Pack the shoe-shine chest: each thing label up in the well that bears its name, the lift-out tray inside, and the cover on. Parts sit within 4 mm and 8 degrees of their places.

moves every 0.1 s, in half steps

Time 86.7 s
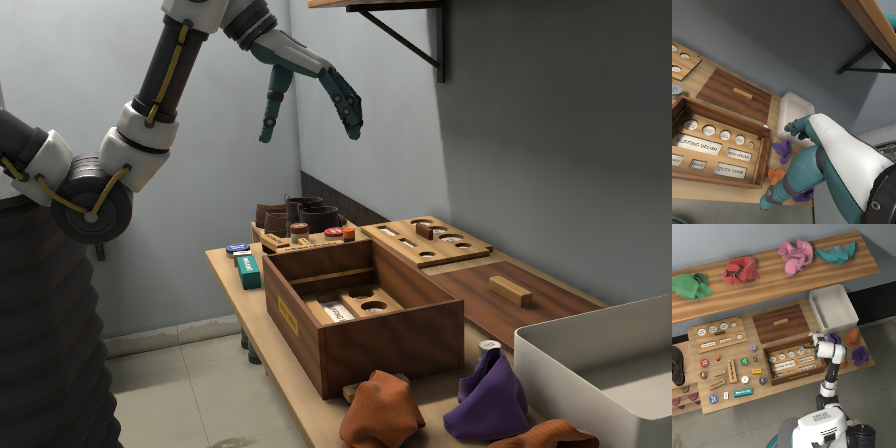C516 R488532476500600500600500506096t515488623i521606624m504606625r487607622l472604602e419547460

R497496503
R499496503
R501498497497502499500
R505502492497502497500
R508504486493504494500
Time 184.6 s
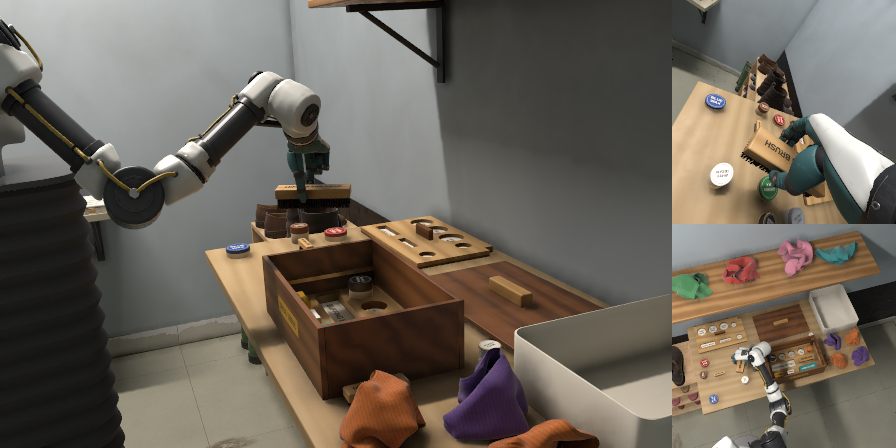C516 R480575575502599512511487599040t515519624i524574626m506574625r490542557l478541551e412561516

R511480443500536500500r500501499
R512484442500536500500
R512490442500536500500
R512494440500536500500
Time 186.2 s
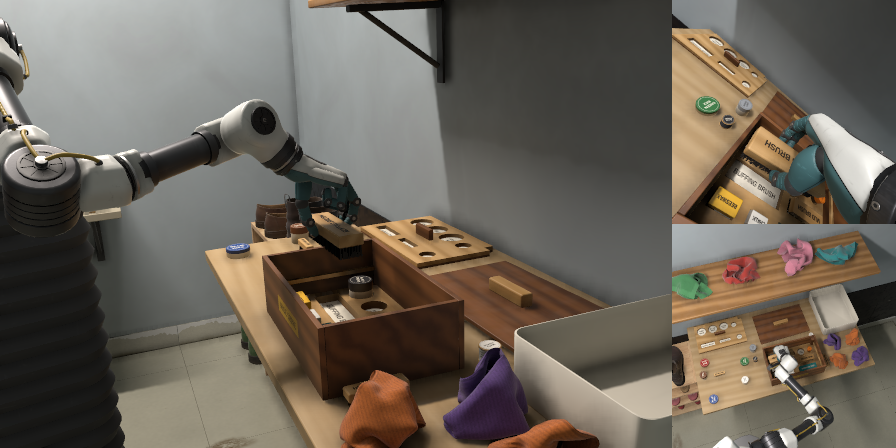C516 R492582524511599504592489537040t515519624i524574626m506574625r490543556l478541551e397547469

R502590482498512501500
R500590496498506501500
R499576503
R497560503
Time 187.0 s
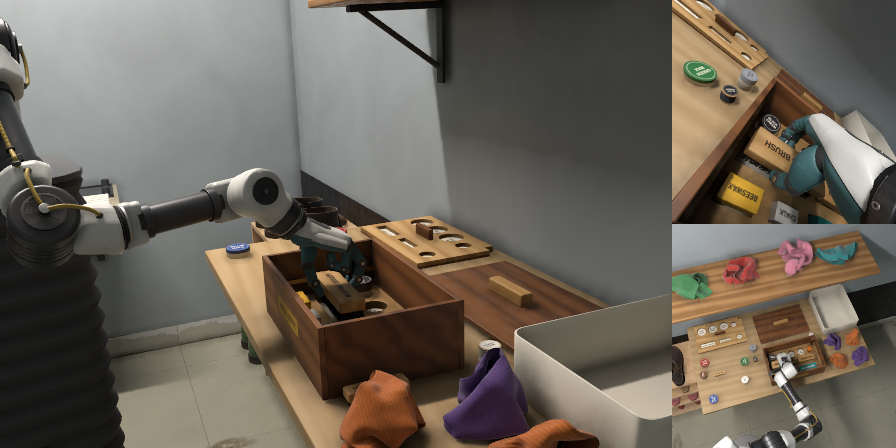C516 R493605521510599503594489531040t515519624i524574626m506574625r490543556l478541551e391561481

R497498503497498499500
R498500505496496500500
R498502505497498499500
R499504503
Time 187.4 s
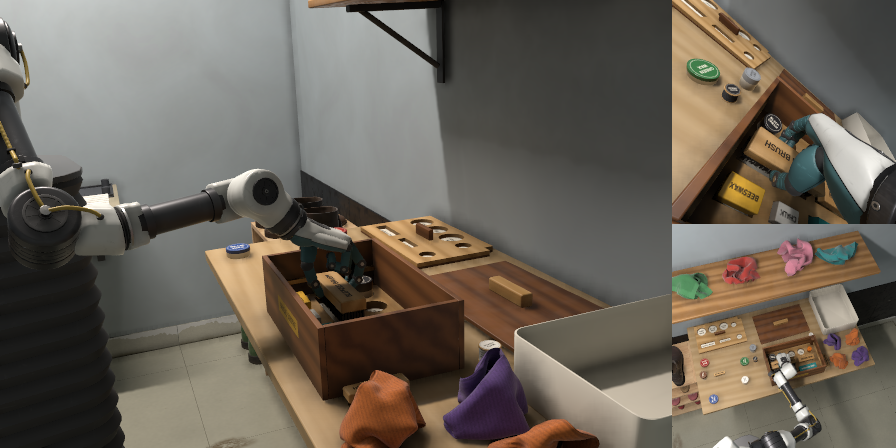C516 R493606521511599501594489533040t514519624i524574626m506574625r490543556l478541551e390562482

R498508501
R498508501
R498510501
R498510501
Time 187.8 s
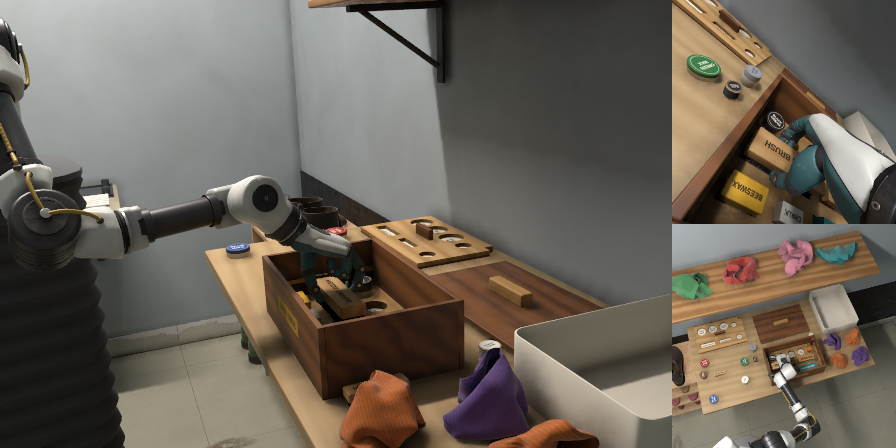C516 R493609521511599502594489533040t514519624i524574626m506574625r490543556l478541551e390563483

R499508503
R499504503
R498500501
hold
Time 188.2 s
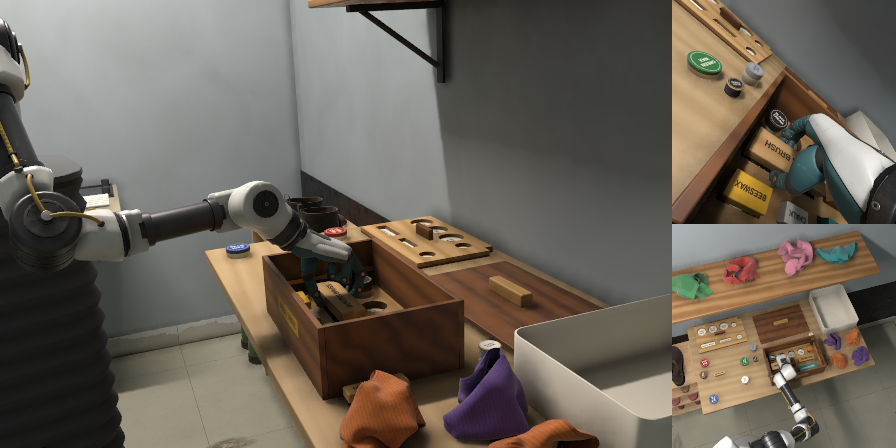C516 R493611521511599502594489533040t514519624i524574626m506574625r490543556l478541551e390564484

hold
R498498501t500508499i500496499m500497499
Rt500501500i500499500m500499500
Rt500498500i500502500m500502500
Rt500496500i500504500m500504500
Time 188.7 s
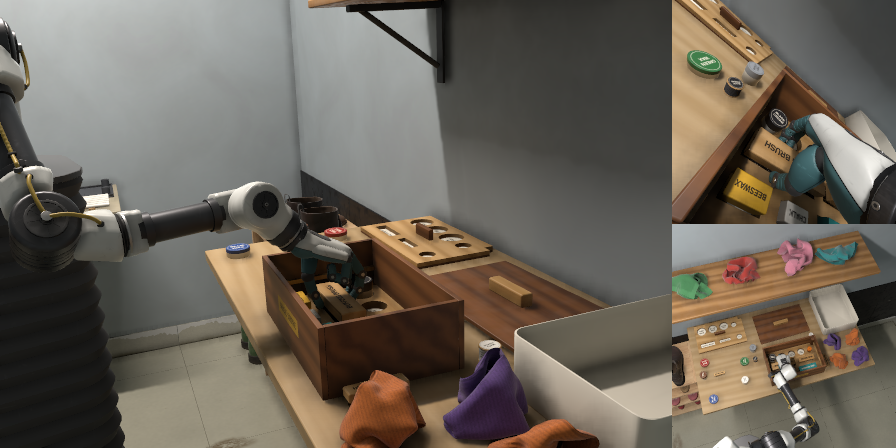C516 R493611521511599502594489533042t514517625i524574626m506575625r490543556l478541551e390564484

Ri500504500m500504500
Ri500503500
Ri500502500r500498503l501498502
Rr500497503l501497503
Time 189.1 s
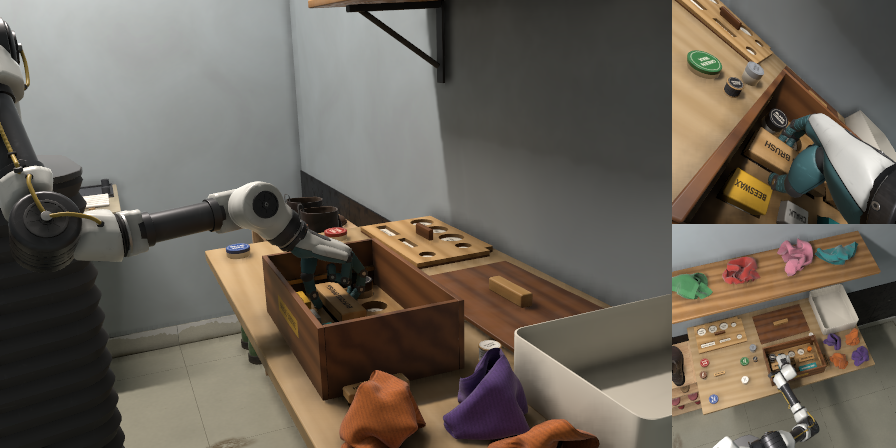C516 R493611521511599502594489533049t514515624i524579626m506578625r490541557l479540552e390564484

R499490503
R499476503r500500502l500500502
R498460505r500500502l500500502
R496446508t501500500r500501504l500501504
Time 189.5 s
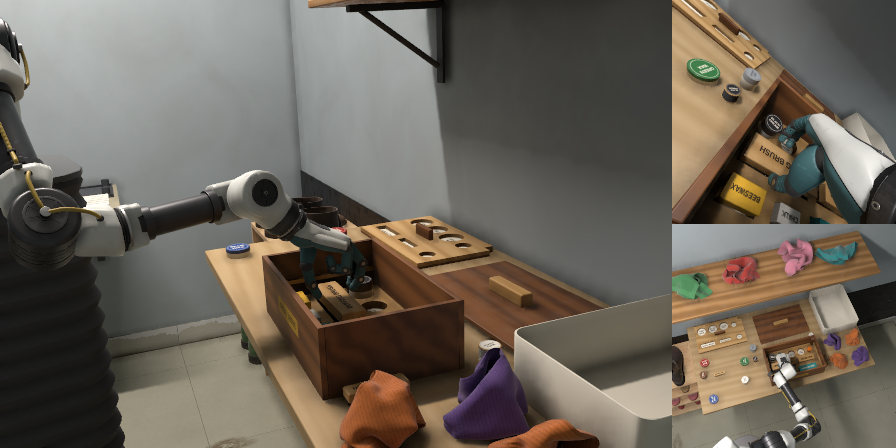C516 R493605522511599501594489533049t514515624i524579626m506578625r490540560l478539555e390562482

R494434519501498502500r500500504l500500503
R492422537504496505500r500500504
R489420557505496507500l500500502
R487432573505496509500r500500502
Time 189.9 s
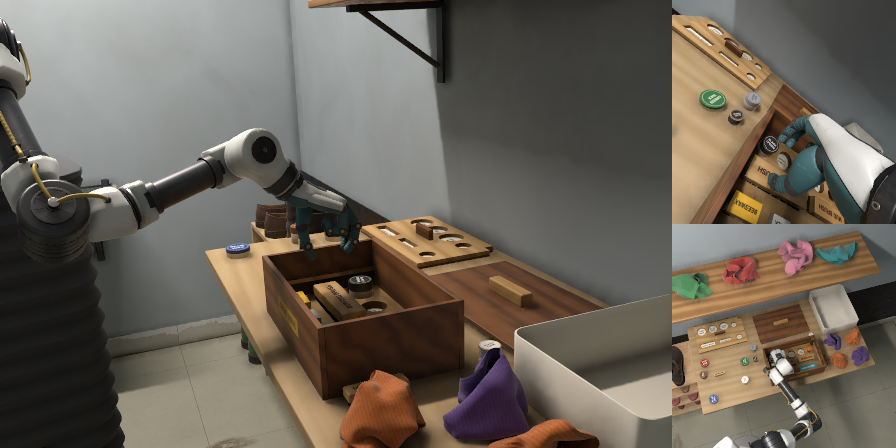C516 R491591529509600504593491534049t515515625i524579626m506578625r490540564l478539558e395560481

R484448589507494508500
R482464601508492510500r500500501l501500501
R481478603508492510500
R481488603508492510500
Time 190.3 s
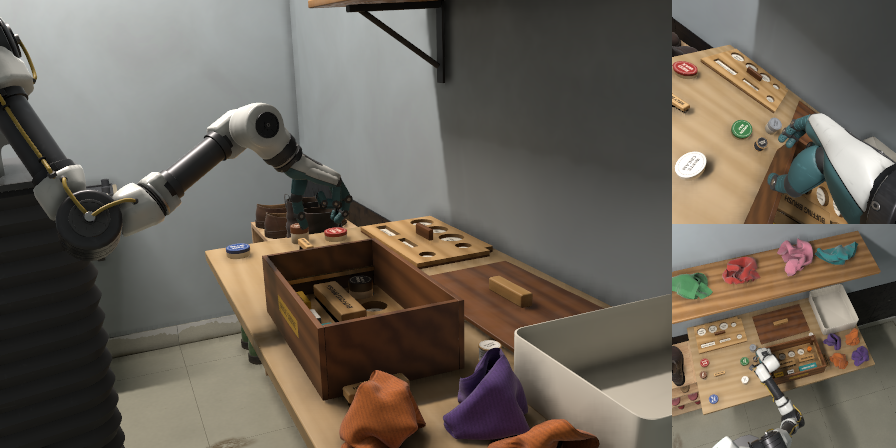C516 R487583553500599511592495539049t515515625i524579626m506579625r490540566l479539559e399567502

R481494603508492510500
R481496603506492511500
R480496606507492512500
R479496604509492512500
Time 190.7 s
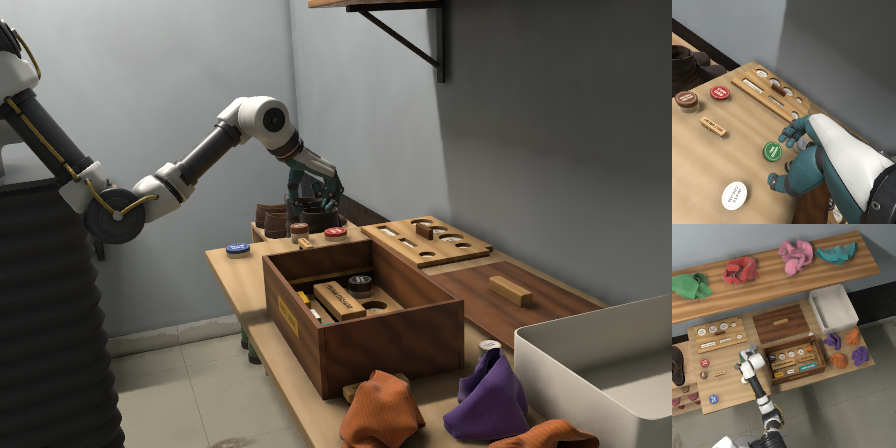C516 R483583576491598516589501545049t515515625i524579626m506579625r490540566l479539559e400570527

R479498604508492510500
R480498601508492510500
R480496601506492511500
R479496604506492511500
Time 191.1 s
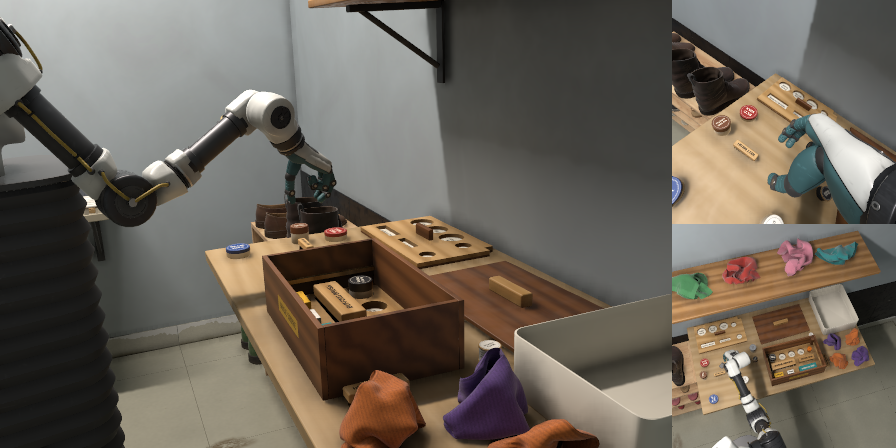C516 R479583599481596520586506551049t515515625i524579626m506579625r490540566l479539559e399567547

R480500606508490510500
R481504603508490510500
R480510601506492511500
R480522601506492511500
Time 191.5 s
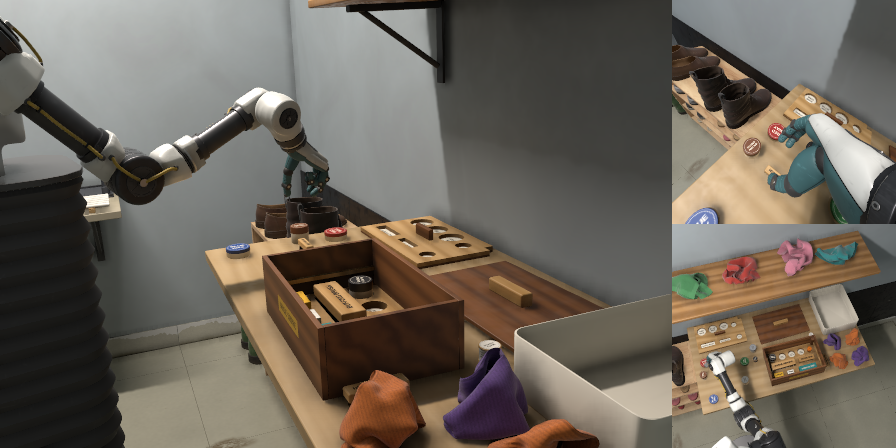C516 R474585622471593523581511557049t515515625i524579626m506579625r490540566l479539559e399560562

R482536590507492508500
R485552574507494506500
R488560554504496505500
R492560529
